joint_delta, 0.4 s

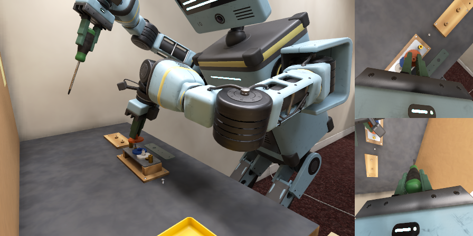R joints 149 18 -83 69 -84 94 -76, 614 -84 376, 40 12 -91, 69 61 39, 29. L joints 110 20 -75 107 -110 83 33, 502 -24 100, 26 -32 -91, -77 -63 0, 12. Torso joints 360. Base. Camera 658 642 322, -41 -88 -25, -91 42 -2

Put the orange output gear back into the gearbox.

R500500500500500500500472 L495498496495492493498488 B500500500
